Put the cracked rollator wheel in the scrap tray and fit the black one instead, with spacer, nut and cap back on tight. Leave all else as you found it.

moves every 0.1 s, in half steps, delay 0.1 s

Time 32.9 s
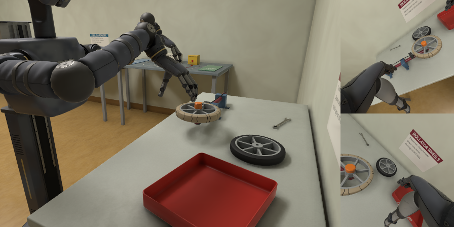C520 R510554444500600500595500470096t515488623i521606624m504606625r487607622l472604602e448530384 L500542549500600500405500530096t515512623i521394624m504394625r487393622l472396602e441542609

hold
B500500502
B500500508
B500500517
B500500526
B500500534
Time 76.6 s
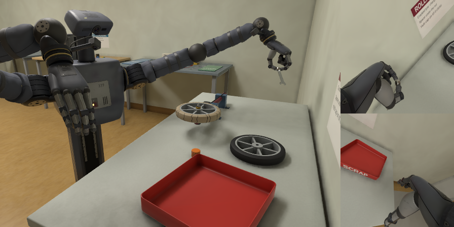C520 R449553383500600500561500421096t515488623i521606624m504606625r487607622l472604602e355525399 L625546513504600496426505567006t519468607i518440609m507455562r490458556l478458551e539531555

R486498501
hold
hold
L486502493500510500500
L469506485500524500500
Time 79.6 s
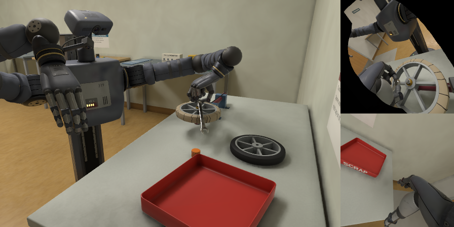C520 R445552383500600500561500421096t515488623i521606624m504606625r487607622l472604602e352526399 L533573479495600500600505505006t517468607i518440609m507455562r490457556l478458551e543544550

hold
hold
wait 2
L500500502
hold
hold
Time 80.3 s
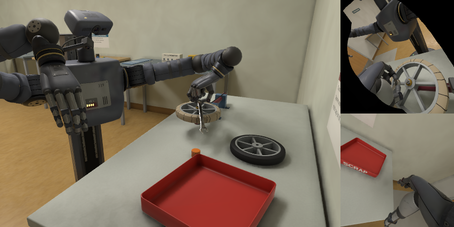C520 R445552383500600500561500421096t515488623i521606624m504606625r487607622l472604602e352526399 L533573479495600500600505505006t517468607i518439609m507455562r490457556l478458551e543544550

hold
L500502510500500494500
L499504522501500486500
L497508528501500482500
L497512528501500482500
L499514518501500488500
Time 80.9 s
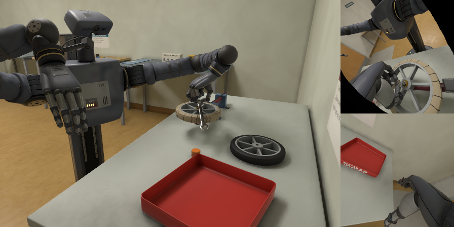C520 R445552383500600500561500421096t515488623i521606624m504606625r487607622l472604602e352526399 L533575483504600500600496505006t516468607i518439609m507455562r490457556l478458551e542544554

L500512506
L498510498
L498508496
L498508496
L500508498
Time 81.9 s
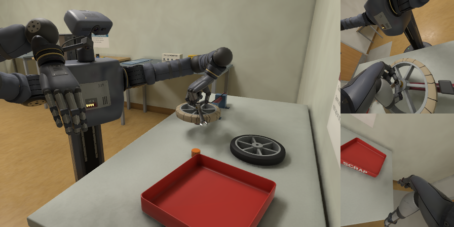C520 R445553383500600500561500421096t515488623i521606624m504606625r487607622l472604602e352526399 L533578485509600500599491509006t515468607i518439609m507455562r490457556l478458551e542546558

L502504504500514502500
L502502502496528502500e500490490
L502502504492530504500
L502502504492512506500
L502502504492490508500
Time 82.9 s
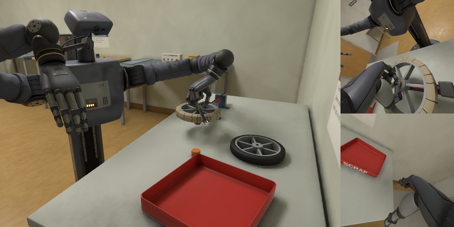C520 R445552383500600500561500421096t515488623i521606624m504606625r487607622l472604602e352526399 L534579485502599488599499512006t515468607i518439610m507455562r490457556l478458551e540548564

L498504500494516506500
L498504500
L498504500500498500500
hold
L498504500500498500500
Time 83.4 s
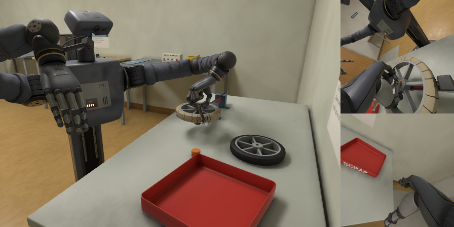C520 R445552383500600500561500421096t515488623i521606624m504606625r487607622l472604602e352526399 L533579485497598483600503504006t517468607i518439609m507455562r490457556l478458551e540549564

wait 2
Lt501488493i502513493
Lt501500500i500501500
Lt500502500i500499500
Lt500503500i500497500
Lt500504500i500496500
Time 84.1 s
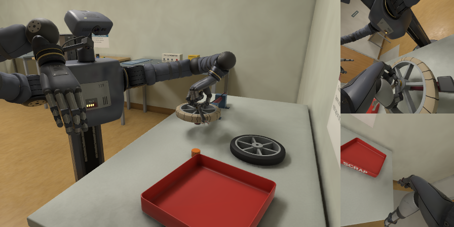C520 R445553383500600500561500421096t515488623i521606624m504606625r487607622l472604602e352526399 L533580485497598483600504505008t517469607i518438610m507455562r490457556l478458551e540549564

Lt499507500i499492499m500501503r500501502l500501501
Lt500506500i499495499m500501506r500500504l501502505
Lt501501500r500501504l500501503
Li500500499m500500506r500502506l501502505
Lm500500506r500502505l500500503
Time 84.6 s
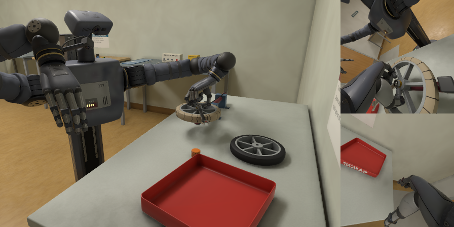C520 R445552383500600500561500421096t515488623i521606624m504606625r487607622l472604602e352526399 L533580485497598483600503504017t517476607i517431609m507456568r490458560l478459554e540549564

L500496498t499507500i499492499r500501504
L500490496t498510501i499490500m500500503l500500502
L501484484502500500500t498508500r500500502
L502478464506500498500
L503476440510500498500t501501500
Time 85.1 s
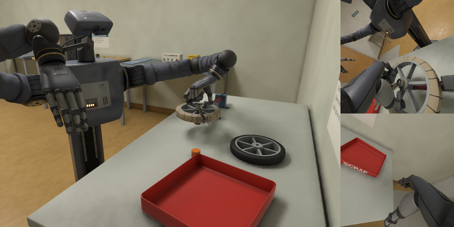C520 R445552383500600500561500421096t515488623i521606624m504606625r487607622l472604602e352526399 L533577483497599484600503505030t515484607i516422608m507456574r490460566l478460558e541548562

L504478422514500499500t501501500l500501501
L504480414514500497500e505466396
L504484414514500497500e497466394
L504494426512500497500l501500500e492478408
L503510446508500498500e491490436
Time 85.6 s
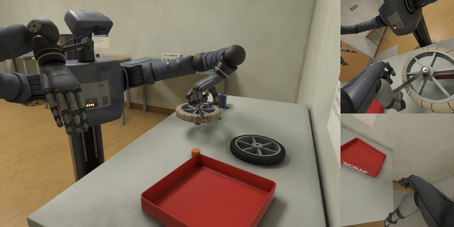C520 R445552383500600500561500421096t515488623i521606624m504606625r487607622l472604602e352525399 L534572461499600497600501505031t516485607i516422608m507456574r490460566l478461560e542540537

L504520468504500498500e496502462
L503522488
L500518498t499505508i499491513
Lt499510515i499488517
Lt498510515
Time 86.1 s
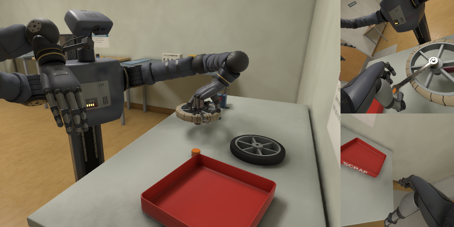C520 R445552383500600500561500421096t515488623i521606624m504606625r487607622l472604602e352526399 L535577455500600500600500505041t516490616i515412621m507456574r490460566l479461559e541541527

Lt502506508
Lt500502503
Lt500501501
hold
hold
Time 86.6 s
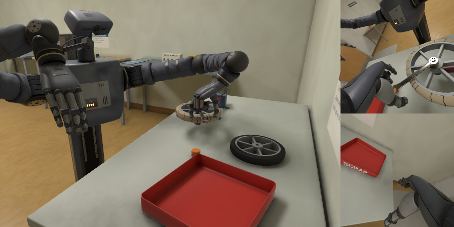C520 R445552383500600500561500421096t515488623i521606624m504606625r487607622l472604602e352526399 L535577455500600500600500505048t515496625i515410625m507456574r490460566l479461559e541541527

L506504500
L514508501
L524512503500498500500
L532516504500496500500
L534512506500490500500
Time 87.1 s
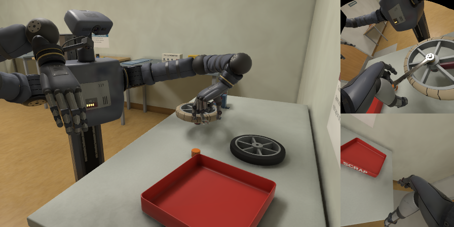C520 R445552383500600500561500421096t515488623i521606624m504606625r487607622l472604602e352526399 L539579456500600500600500506049t515497625i515410625m507456574r490460566l479461559e542541527

L532508508500482500500
L530504509500478500500
L527500511500474500500i500501501
L529500515500470500500i500503501e502494532
L533500518500468500500i500506501
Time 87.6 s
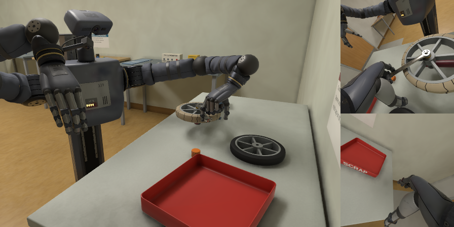C520 R445552383500600500561500421096t515488623i521606624m504606625r487607622l472604602e352526399 L547580458500600500596500528053t515497625i516401624m507456574r490460566l479461559e543543532

L537502522500464500500i499511502
L543504528500458500500i499513502
L542504534500456500500i499515502
L538502538500454500500i499515502
L532500540500454498500i500512501
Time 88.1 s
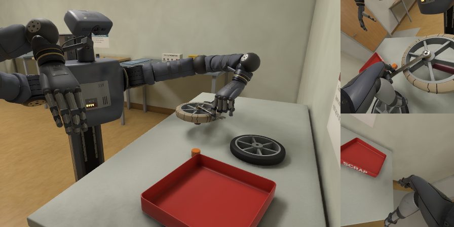C520 R445552383500600500561500421096t515488623i521606624m504606625r487607622l472604602e352526399 L556580465500600500581500558049t515497625i515410626m507456574r490460566l479461559e543544543

L526500539500456498500i500504500
L516500533500460500500i500495499
L509498522500468500500i500493499
L500496504500480500500e495494520
L491494488500490500500i501497500
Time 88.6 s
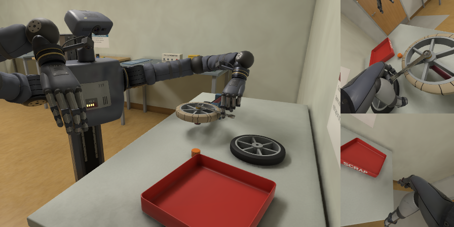C520 R445552383500600500561500421096t515488623i521606624m504606625r487607622l472604602e352526399 L562580473500600500555500583048t515497625i515412625m507456574r490460566l479461559e542546559

L487484481
L491474484i500499500
L494474492
L496480498t500499499i500503496
L492490506t501493493i501512482
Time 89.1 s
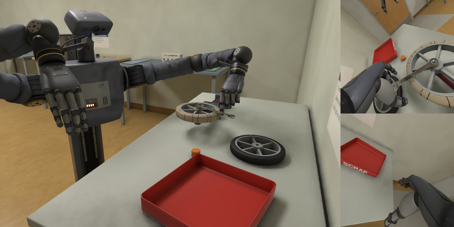C520 R445552383500600500561500421096t515488623i521606624m504606625r487607622l472604602e352526399 L559575470500600500553500585049t515497625i515410625m507456574r490460566l479461559e541544557

L481498513498500502500t501489484i501511483
L465500522t500490484i501509488
L451500530496502502500t500491489i500503497
L444500533496502504500t500497496i500505500
L446500533496500504500t500497498i500503500
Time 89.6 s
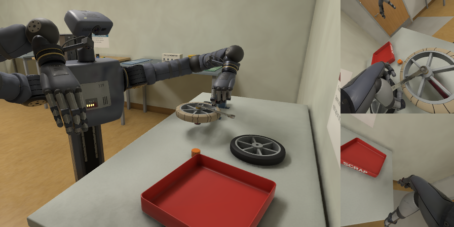C520 R445552383500600500561500421096t515488623i521606624m504606625r487607622l472604602e352526399 L549574476499600497554503584026t516481607i516425608m507456574r490460566l479461559e539547567

L459500524t500498499i500502499
L473500515498500502500t501492498i501506498m500500498r500500498l500500498
L488500507t501497500i501503500m500501500r499500500l500500501
Lt501498501i500501501l500500501
Lt500499500i500503500m500500501l500500501
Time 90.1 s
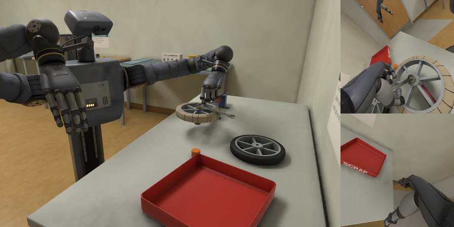C520 R445552383500600500561500421096t515488623i521606624m504606625r487607622l472604602e352526399 L542574480498600495553505584018t517476606i517431607m507457573r490460566l479461559e537549573

L500500500t500493498i501509497m500500497r500500497l500500498
L492502504t499500500i500499500m500500501r501500500l501500500
L484506509t500502501
L473510519l500500501
L465514522
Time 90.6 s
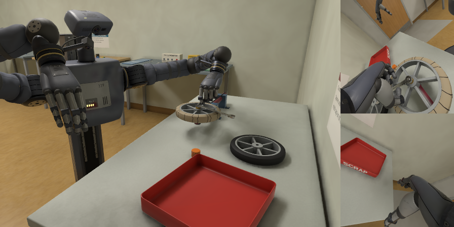C520 R445553383500600500561500421096t515488623i521606624m504606625r487607622l472604602e352526399 L539576482497600496553505584017t517476606i517430607m507457575r491460566l479461559e536551576

L469516519
L479518513
L490514508
L496510502t500496500i500504501
L500506500t500495500
